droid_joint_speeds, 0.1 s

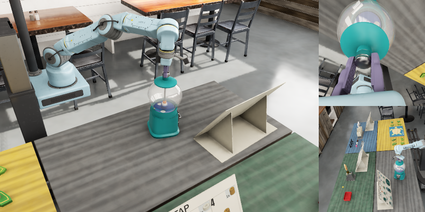R joints 51 56 -39 36 -110 -116 8, 382 -587 322, 0 0 -100, -67 -74 0, 29. Torso joints 520. Base. Camera -202 -1424 879, 45 68 -58, 84 -53 3

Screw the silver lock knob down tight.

[-0.16, -0.07, -0.25, 0.28, 0.07, 0.12, 1.84, 0.99, 0.000, 0.000, 0.000, 0.00]
